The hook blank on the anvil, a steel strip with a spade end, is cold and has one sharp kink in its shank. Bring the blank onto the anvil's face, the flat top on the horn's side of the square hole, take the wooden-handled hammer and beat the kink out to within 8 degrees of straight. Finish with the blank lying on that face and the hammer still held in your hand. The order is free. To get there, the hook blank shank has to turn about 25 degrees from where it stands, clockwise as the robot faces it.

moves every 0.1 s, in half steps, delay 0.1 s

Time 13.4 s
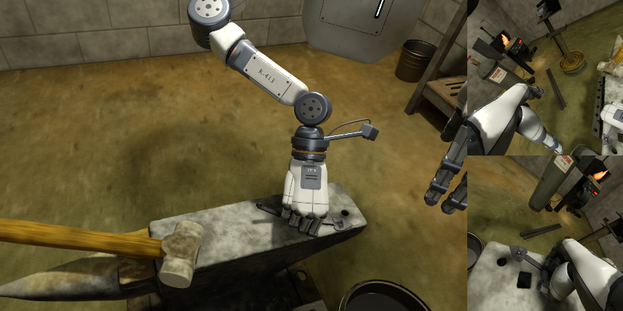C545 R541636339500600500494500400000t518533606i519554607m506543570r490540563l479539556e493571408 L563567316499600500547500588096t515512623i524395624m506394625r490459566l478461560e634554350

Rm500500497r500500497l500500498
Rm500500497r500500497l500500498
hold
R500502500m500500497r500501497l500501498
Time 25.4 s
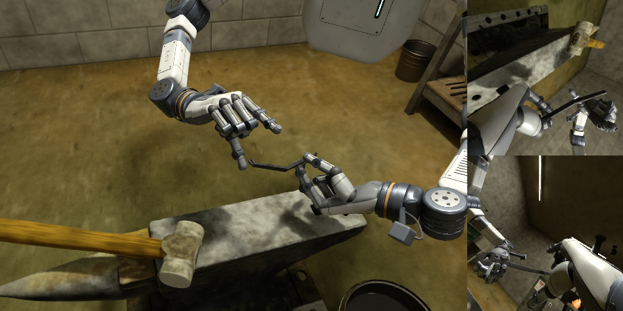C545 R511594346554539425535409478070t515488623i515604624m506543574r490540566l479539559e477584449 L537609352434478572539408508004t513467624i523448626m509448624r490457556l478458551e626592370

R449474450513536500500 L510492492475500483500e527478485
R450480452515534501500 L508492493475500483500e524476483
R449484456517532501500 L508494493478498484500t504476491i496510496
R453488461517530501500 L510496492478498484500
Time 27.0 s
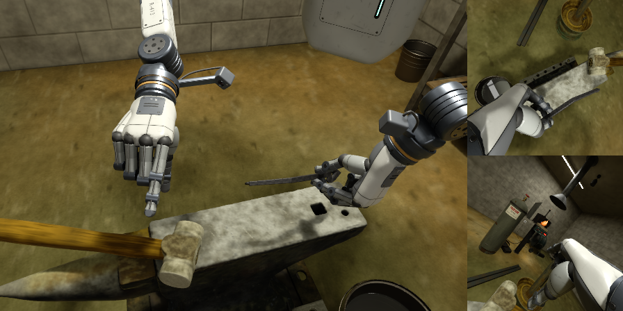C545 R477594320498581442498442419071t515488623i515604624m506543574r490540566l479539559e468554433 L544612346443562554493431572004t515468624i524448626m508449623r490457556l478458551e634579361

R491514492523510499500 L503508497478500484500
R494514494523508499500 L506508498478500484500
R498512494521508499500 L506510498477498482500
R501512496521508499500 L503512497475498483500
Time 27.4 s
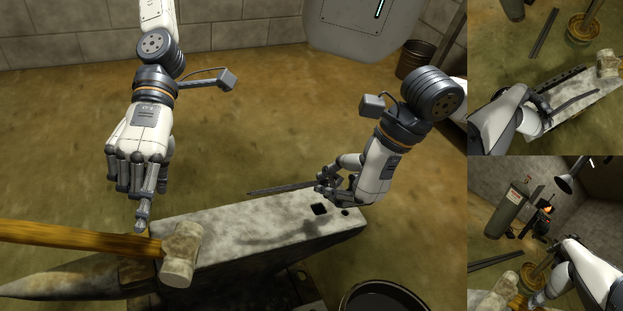C545 R476598319496590456492456411071t515488623i515604624m506543574r490540566l479539559e470543425 L546614345452577542485446582004t515468624i524448626m508449623r490457556l478458551e631579360

R501510497521506499500e528442457 L503514497475500483500
R504508499521504499500e532444457 L504514499477500482500
R504506499519504500500e535450461 L504514499477498482500
R506508500519502500500e538456464 L504516499476498485500t505475490i497513494m497511494
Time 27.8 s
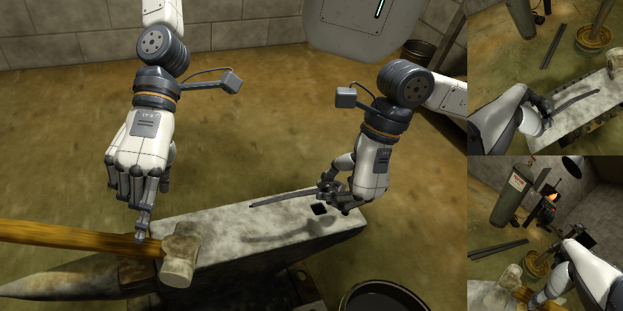C545 R477600319495595470488470405071t515488623i515604624m506543574r490540566l479539559e477531416 L547618343462589526478464591004t515468624i524448626m508449623r490457556l478458551e627579359

R508504499519502500500e535468467 L504518499476500485500
R510502499518502498500e532476475 L504518499477500482500
R513500500516500497500e520488483 L502518499478498484500
R515498499516500497500 L502518499478498486500i495512495m499510495
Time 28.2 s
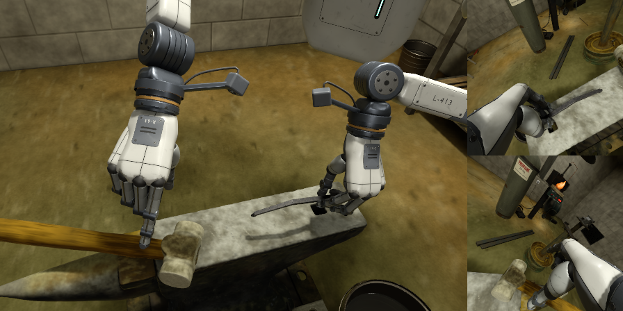C545 R478600320496598483487483402071t515488623i515604624m506543574r490540566l479539559e483526411 L548622342473596509474484595004t515467624i526448626m506449624r490457556l478458551e623581359

R517496501516498497500 L502514499483500487500
R518494502516498497500 L500512500488500489500
R516492503514498497500 L500508500492500494500t505476491i496515494m501509495
R516492503512496498500e499512498
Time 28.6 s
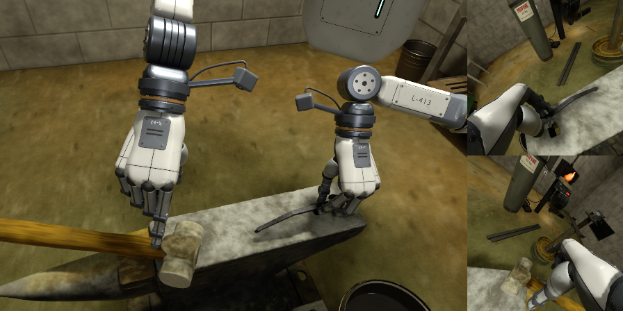C545 R482599320498600494488494401071t515488623i515604624m506543574r490540566l479539559e484528410 L548625342481598499473496596004t516467624i525447626m504449624r490457556l478458551e619582359

R513490502509496497500e497514499
R509492501506498498500e497510499 Lt504476491i493512495m499511494
R506494500504500499500
R502498499502500499500
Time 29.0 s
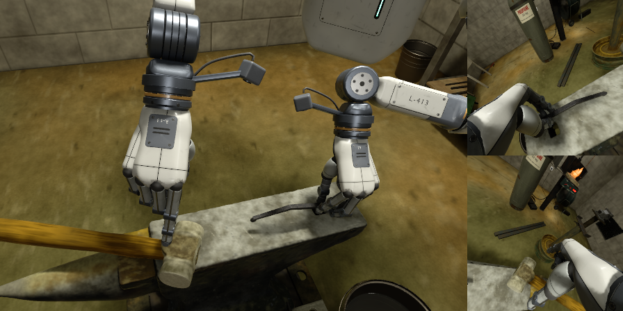C545 R484598321500600500490500401071t515488623i515604624m506543574r490540566l479539559e483530409 L548625342481598499473496596004t515468624i525448626m504449624r490457556l478458551e619583359

R500500500 Li495514494m501508496
hold
hold
Lt504476491i497516493
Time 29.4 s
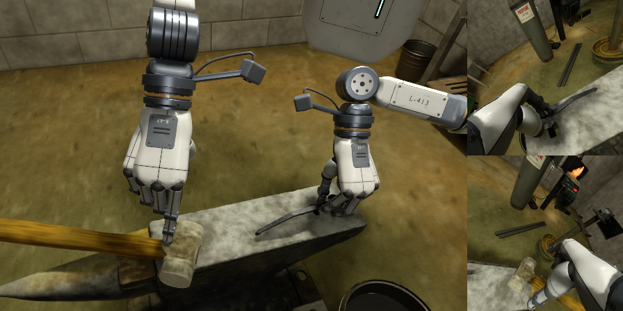C545 R484598321500600500490500400071t515488623i515604624m506543574r490540566l479539559e483530409 L548625342481598499473496596004t516467624i523448626m505449624r490457556l478458551e619583359

hold
hold
Lt503475491i495513494m501509495
hold
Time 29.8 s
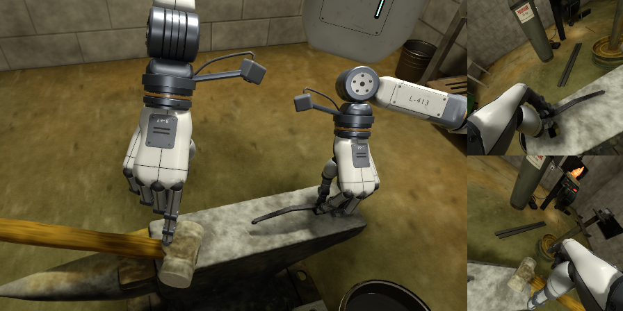C545 R484598321500600500490500400071t515488623i515604624m506543574r490540566l479539559e483530409 L548625342481598499473496596004t515468624i526450626m505448625r490457556l478458551e619583359

hold
Lt505475490m498511493
hold
hold
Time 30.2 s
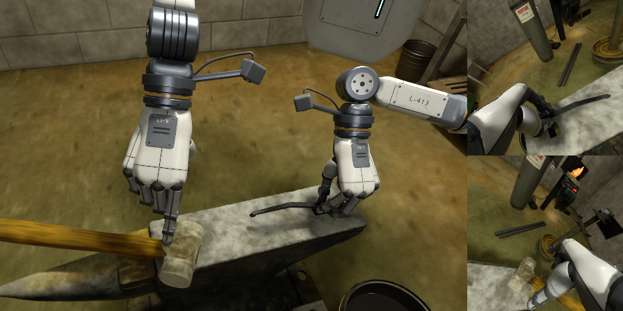C545 R484598321500600500490500401071t515488623i515604624m506543574r490540566l479539559e483530409 L548625342481598499473496596004t514468624i526450625m505448624r490457556l478458551e619583359

hold
Lt506475490m501510495
hold
hold
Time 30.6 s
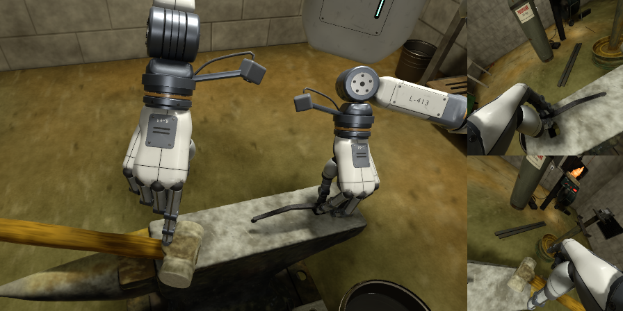C545 R484598321500600500490500401071t515488623i515604624m506543574r490540566l479539559e483530409 L548625342481598499473496596004t515468624i526450625m507448624r490457556l478458551e619583359

Li493513494m498511494
hold
hold
Lt504476491i499517493m500509495
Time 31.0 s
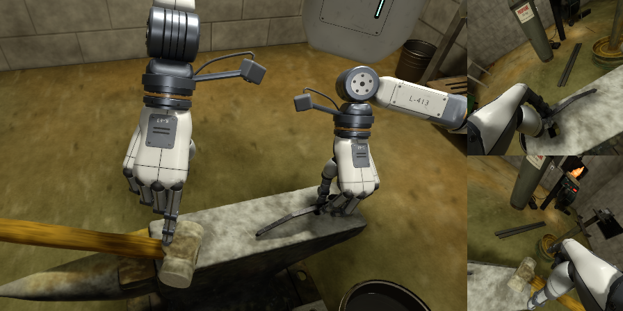C545 R484598321500600500490500401071t515488623i515604624m506543574r490540566l479539559e483530409 L548625342481598499473496596003t517467624i519447626m504450623r490457556l478458551e619583359

hold
Lt502477491m501507496
Lt500477491i503518492
hold
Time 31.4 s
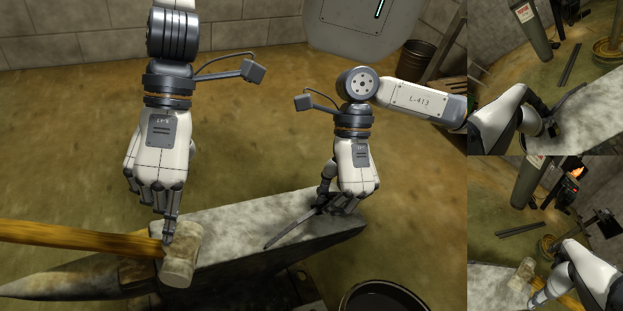C545 R484598321500600500490500401071t515488623i515604624m506543574r490540566l479539559e483530409 L548625342480598499473496596003t519467624i517447626m505451623r490457556l478458551e620583359

Lt498477491
Lt497477491i499517493
Li498515493
hold
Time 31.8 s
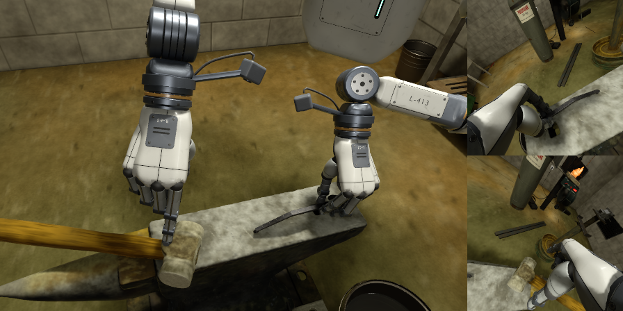C545 R484598321500600500490500401071t515488623i515604624m506543574r490540566l479539559e483530409 L548625342481598499473496596004t516467624i519448626m506449624r490457556l478458551e620583359

Li500516493m499509495
hold
Li498514494
hold
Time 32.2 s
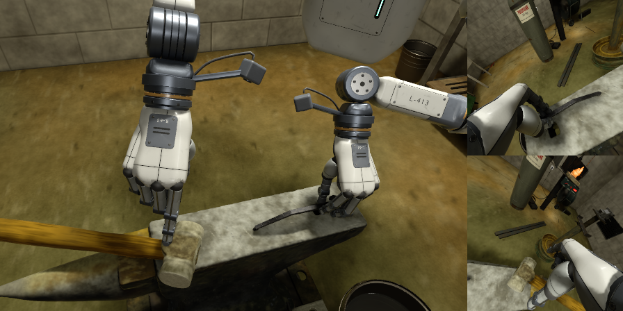C545 R484598321500600500490500401071t515488623i515604624m506543574r490540566l479539559e483530409 L548625342481598499473496596004t515467624i520448626m505448624r490457556l478458551e619583359

hold
hold
Lt499477491i499515493
hold
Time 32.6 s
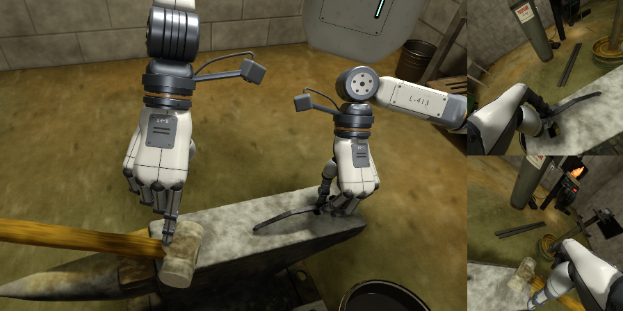C545 R484598321500600500490500401071t515488623i515604624m506543574r490540566l479539559e483530409 L548625342481598499473496596004t515467624i521448626m505448624r490457556l478458551e619583359

hold
Li498512495
hold
hold
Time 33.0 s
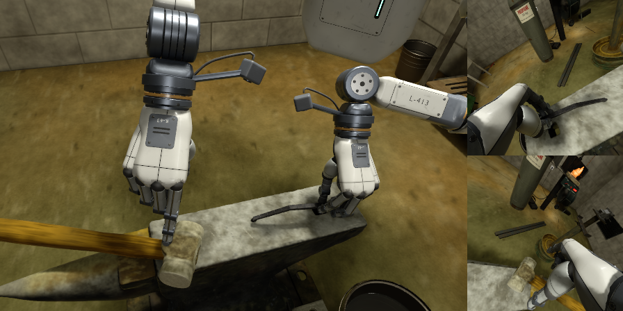C545 R484598321500600500490500401071t515488623i515604624m506543574r490540566l479539559e483530409 L548625342481598499473496596004t512468624i523450625m505448624r490457556l478458551e619583359

hold
hold
hold
hold
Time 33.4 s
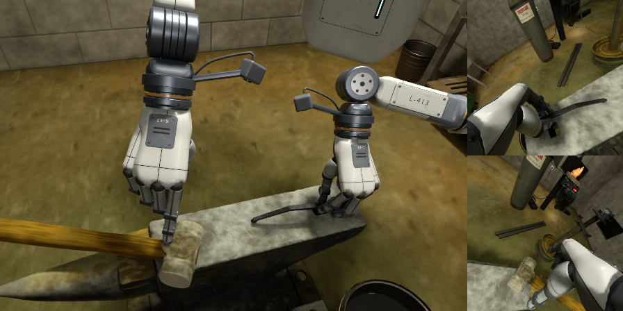C545 R484598321500600500490500401071t515488623i515604624m506543574r490540566l479539559e483530409 L548625342481598499473496596004t512468624i523450625m505448624r490457556l478458551e619583359

hold
hold
Lt503476491i497511495m501511494
hold
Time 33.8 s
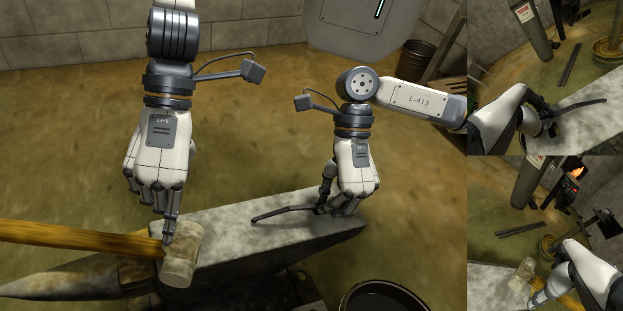C545 R484598321500600500490500401071t515488623i515604624m506543574r490540566l479539559e483530409 L548625342481598499473496596004t513468624i523450625m505448624r490457556l478458551e619583359

hold
hold
Lt503476491m496512493
hold
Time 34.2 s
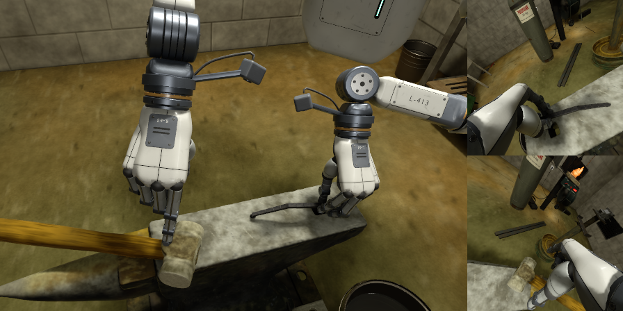C545 R484598321500600500490500401071t515488623i515604624m506543574r490540566l479539559e483530409 L548625342481598499473496596004t513468624i523450625m507448624r490457556l478458551e619583359

hold
Lt505476491m504510495
hold
hold
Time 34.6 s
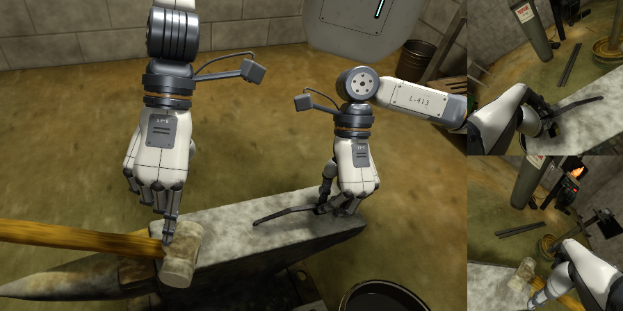C545 R484598321500600500490500401071t515488623i515604624m506543574r490540566l479539559e483530409 L548625342480598499473496596004t513468624i524450625m506448624r490457556l478458551e620583359

Lm499512493
hold
hold
hold
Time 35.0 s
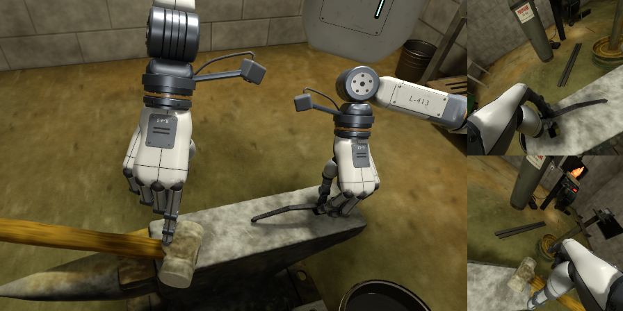C545 R484598321500600500490500401071t515488623i515604624m506543574r490540566l479539559e483530409 L548625342481598499473496596004t513468624i524450625m509448624r490457556l478458551e620583359

hold
Lt505476491m496512493
hold
hold
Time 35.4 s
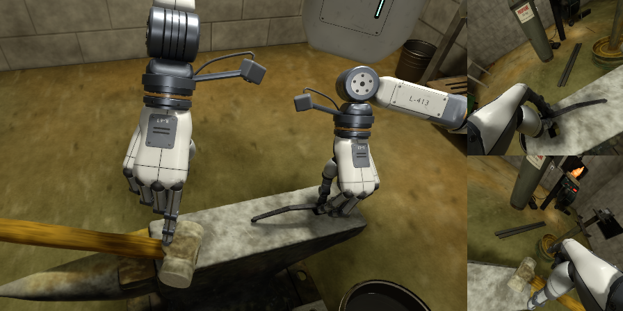C545 R484598321500600500490500401071t515488623i515604624m506543574r490540566l479539559e483530409 L548625342480598499473496596004t513468624i524450625m507448624r490457556l478458551e620583359

hold
hold
hold
Lt506475491
